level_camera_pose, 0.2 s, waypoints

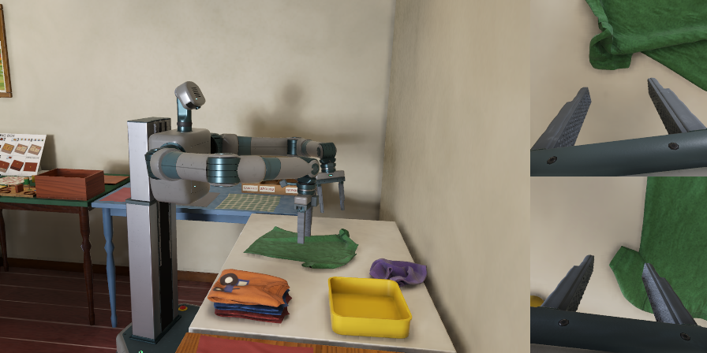R 153 571 1534, 0 100 0, 38 0 93, 70. L 307 571 1889, 12 98 -15, -98 10 -16, 82. Base. Camera 1472, 0 22 98, 100 -2 0
R538643633500600500538500593070 L577643722512598485402510484082 B500500500

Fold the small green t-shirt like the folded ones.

R541644641500600500538500593058 L581644721512599489407507464075
